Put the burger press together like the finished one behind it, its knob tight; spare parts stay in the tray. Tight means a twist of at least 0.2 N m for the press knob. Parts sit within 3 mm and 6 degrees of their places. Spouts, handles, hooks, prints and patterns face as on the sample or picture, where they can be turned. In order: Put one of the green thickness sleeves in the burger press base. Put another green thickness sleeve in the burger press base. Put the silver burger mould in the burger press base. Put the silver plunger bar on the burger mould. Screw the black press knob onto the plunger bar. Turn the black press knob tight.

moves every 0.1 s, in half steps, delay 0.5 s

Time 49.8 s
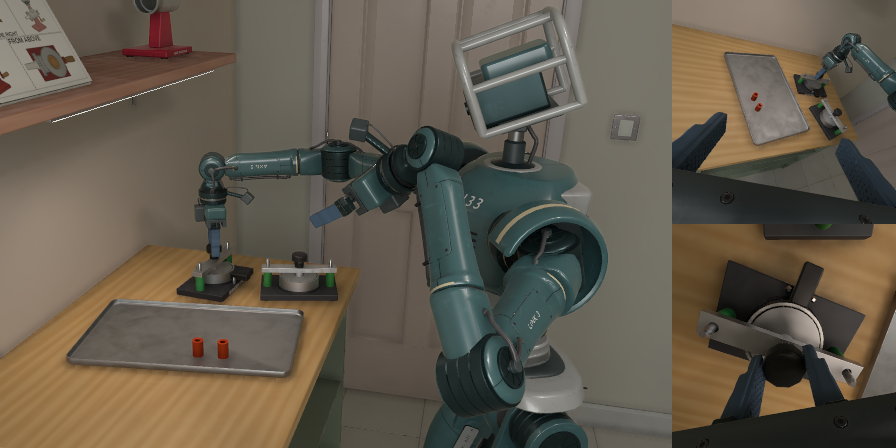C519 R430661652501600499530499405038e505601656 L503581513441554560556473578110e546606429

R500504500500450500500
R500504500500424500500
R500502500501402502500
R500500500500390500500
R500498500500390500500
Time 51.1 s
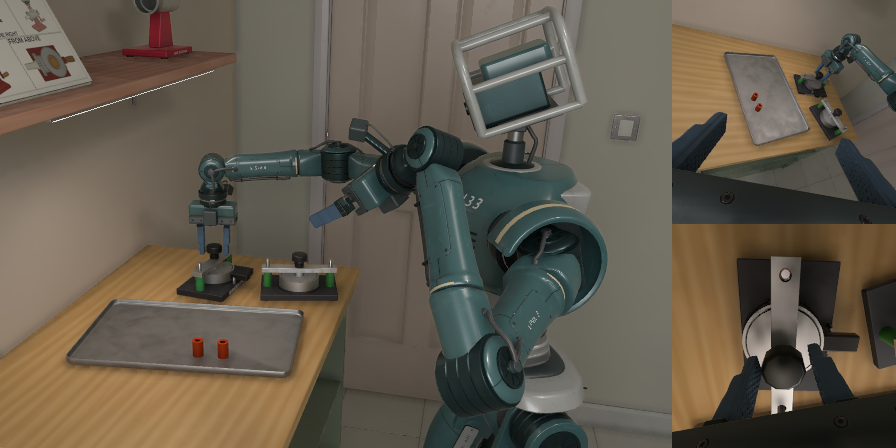C519 R430662652501600500600499507048e504601656 L502581513441554560556473578110e546606429

R500500500500390500500
R500500500500388500500
R500500500500388500500
R500500500500390500500
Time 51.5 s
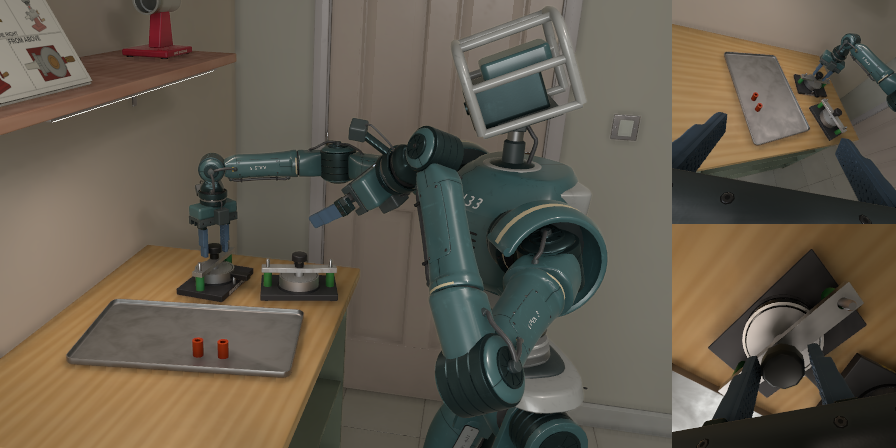C519 R430662652501600500563499578048e504602656 L502581513441554560556473578110e546606429

R500500500500388500500
R500500500500388500500
R498500501499390498500
R498502501499390498500
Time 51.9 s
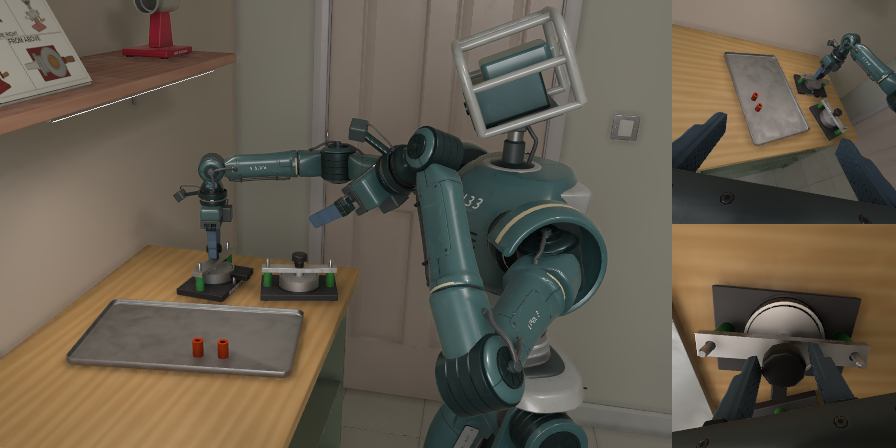C519 R430662652501600501487500599048e504602656 L502581513441554560556473578110e546606429

R499502498498388501500
R502500499498388501500e505490506
R501498502500388500500
R500498500500390500500
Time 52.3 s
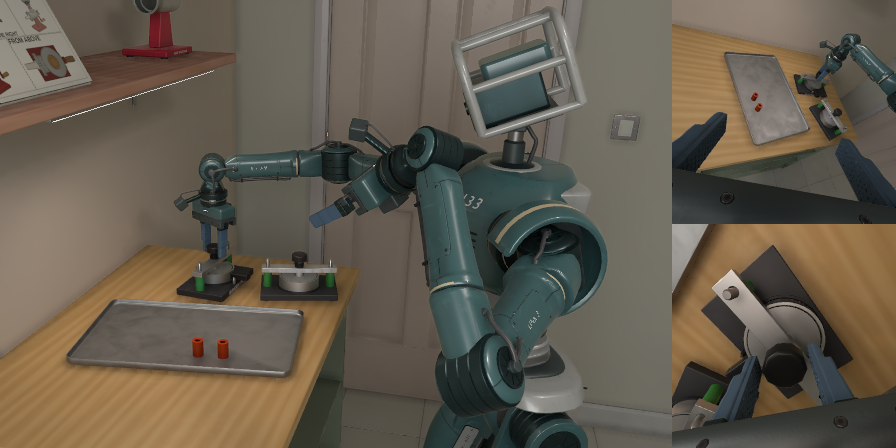C519 R430662652501600501413500550048e505602656 L502581513441554560556473578110e546606429

R499500498500390500500
R500502500500392500500
R500500500500412500500
R500500500500436500500
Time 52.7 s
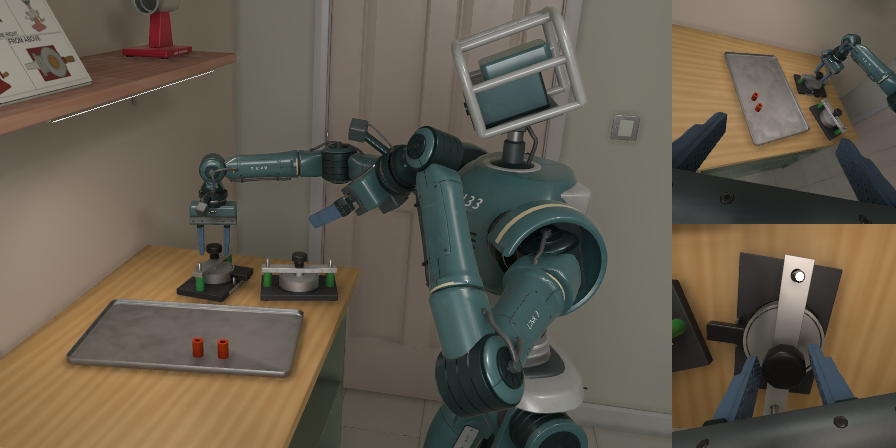C519 R430662652500600500404500471048e505601656 L502581513441554560556473578110e546606429

R500500500500464500500
hold
hold
hold
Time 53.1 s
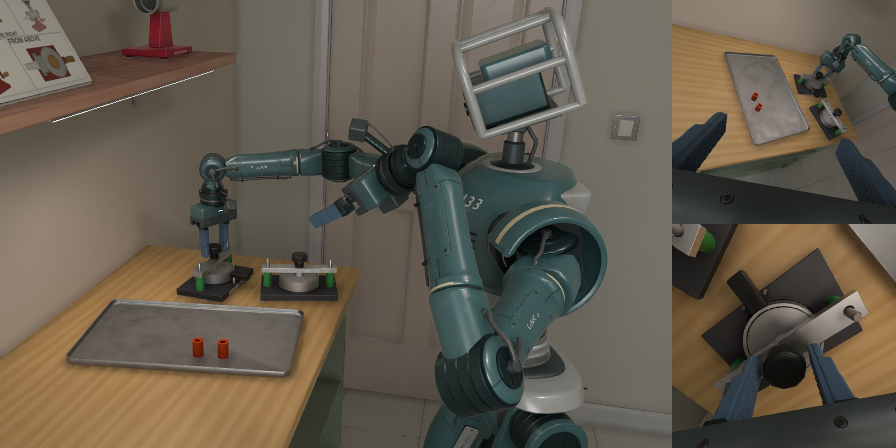C519 R430662652500600500446500416048e505601656 L502581513441554560556473578110e546606429

R500500500500500500488
hold
hold
hold
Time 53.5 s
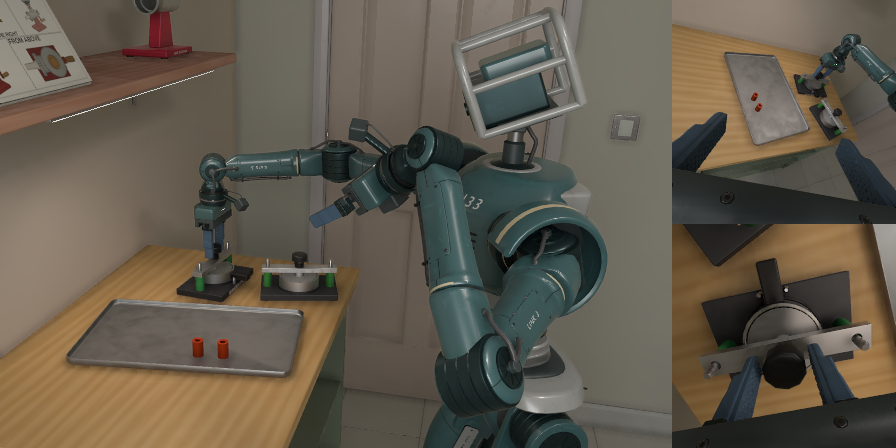C519 R430662652500600500474500404048e505601656 L502581513441554560556473578110e546606429

R500500500500514500500
R500500500500534500500
R500500500500562500500
R500500500500588500500
R500500500502606499500
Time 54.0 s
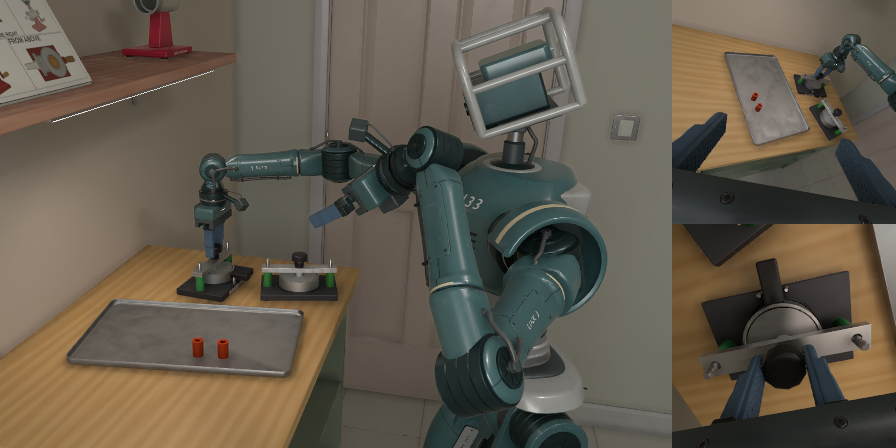C519 R430662652500600500474500404038e505601656 L502581513441554560556473578110e546606429

R500500500502610499500
R500500500500612500500
R501500502500610500500
R501500502500612500500
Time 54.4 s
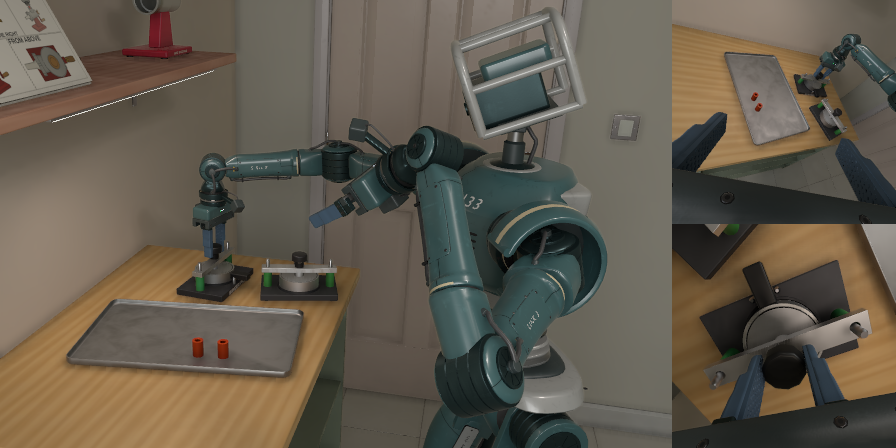C519 R430662652500600500451500413038e505601656 L502581513441554560556473578110e546606429

R500500500500612500500
R500500500500612500500
R500500500500610500500
R500500500500610500500
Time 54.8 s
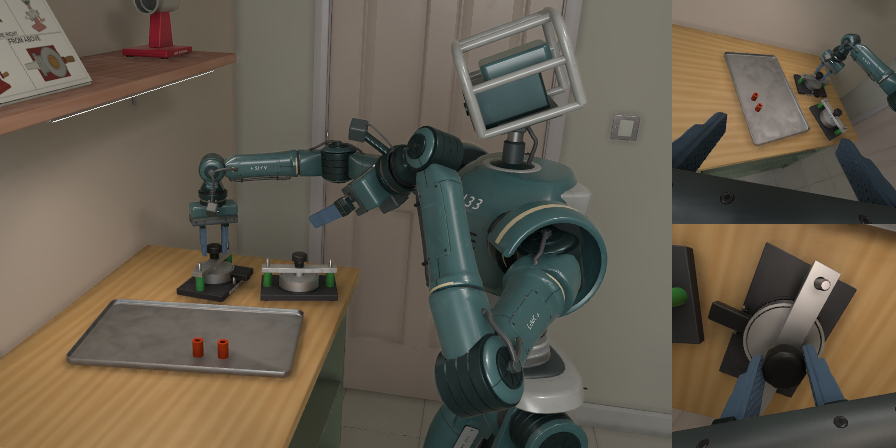C519 R430662652501600500401501483038e505602656 L502581513441554560556473578110e546606429

R502500499500612500500
R502500499500612500500
R502500499500612500500e497492500
R502500499500612500500
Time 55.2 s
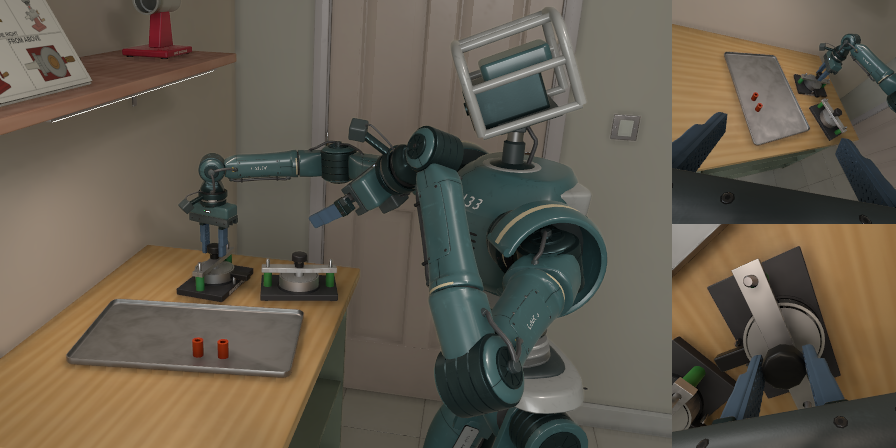C519 R430662652501600501414500552038e505602656 L502581513441554560556473578110e546606429

R502500499500610500500
R502500499499612498500
R502500499499612498500
R502500499500612500500
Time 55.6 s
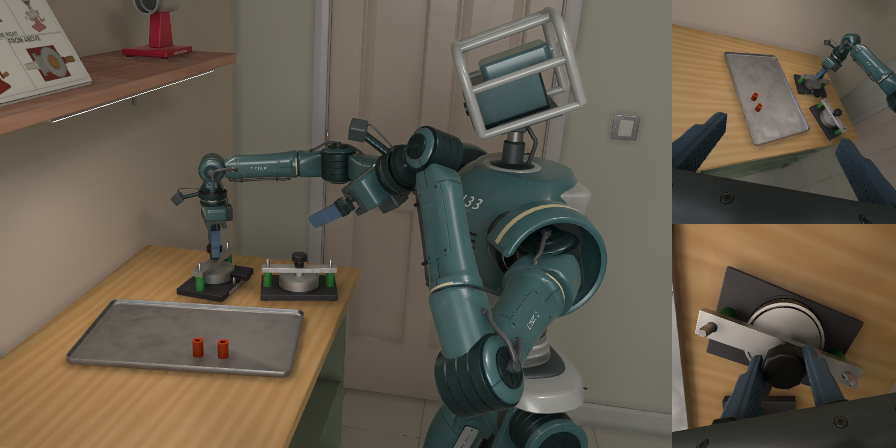C519 R430662652501600501478500598038e505602656 L502581513441554560556473578110e546606429

R502500499500610500500
R502500499500610500500
R502500499500612500500
R500500497500612500500
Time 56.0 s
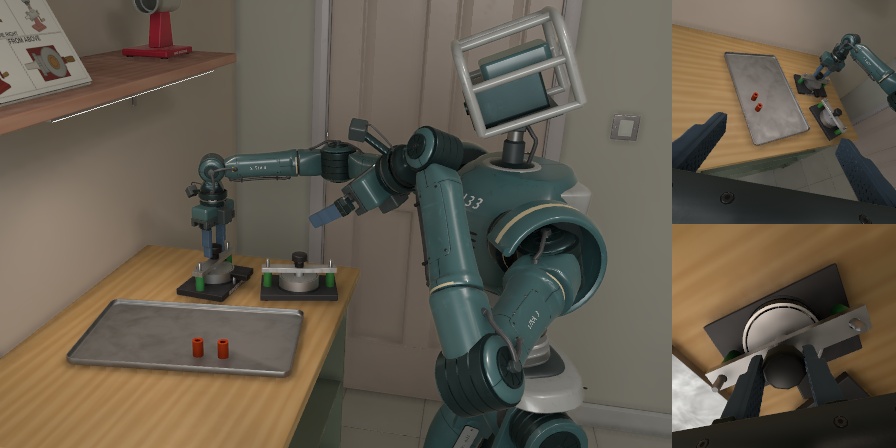C519 R430662652501600500556499583038e504601656 L502581513441554560556473578110e546606429

R499500498499612498500
R500500500499610498500
R500500500500610500500
R500500500500600500500
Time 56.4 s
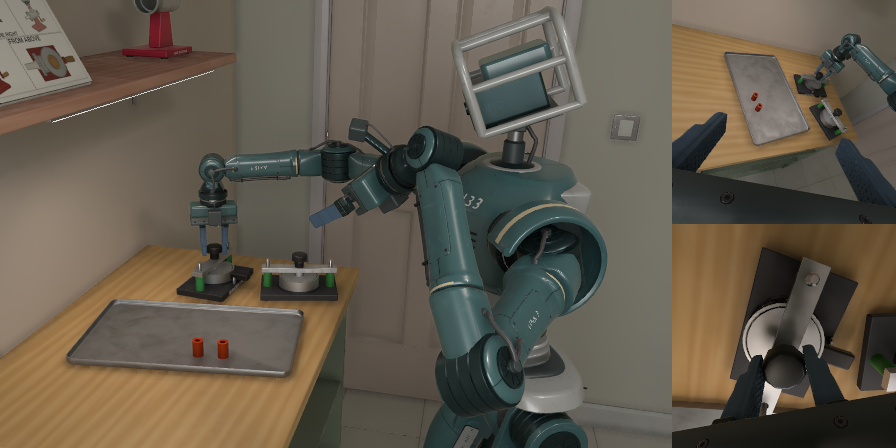C519 R430662652501600500599499516038e505601656 L502581513441554560556473578110e546606429

R500500500500578500500
R500500500500550500500
R500500500500522500500
hold
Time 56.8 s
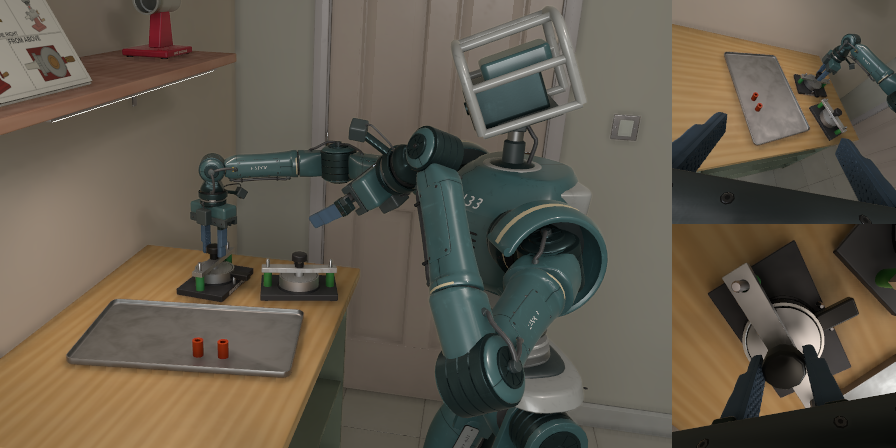C519 R430662652501600499579499439038e505602656 L502581513441554560556473578110e546606429

hold
R500500500500478500509
R500500500500450500500
R500500500500422500500
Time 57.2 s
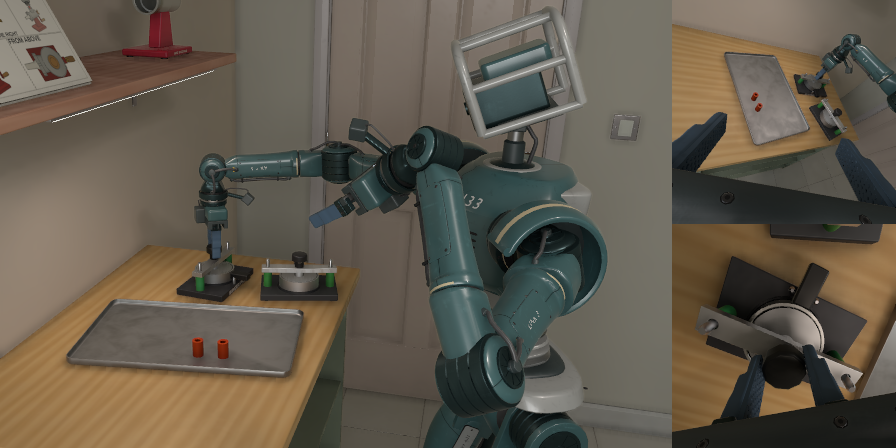C519 R430662652500600499531499405038e505602656 L502581513441554560556473578110e546606429

R500500500500402500500
R500500500500392500500
R500500500500390500500
R500500500500388500500
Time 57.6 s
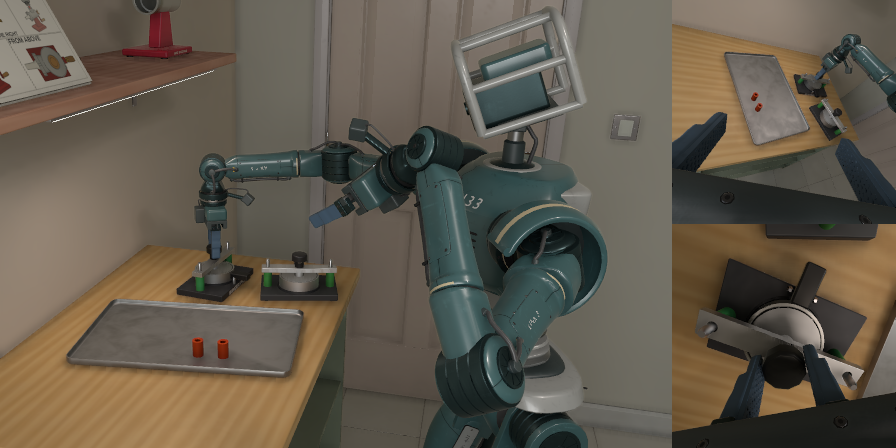C519 R430662652500600499536499407043e505602656 L502581513441554560556473578110e546606429

R500500500500388500500e499494498
R500500500500388500500
R500500500500388500500
R500500500500390500500
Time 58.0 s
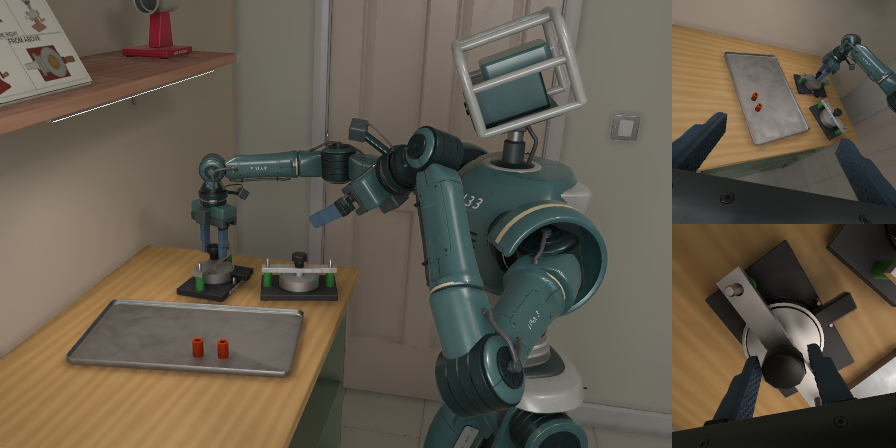C519 R430662652501600499586499449047e505602656 L502581513441554560556473578110e546606429

R500500500498390501500
R500500500498388501500
R501500502500388500500
R500500500500390500500
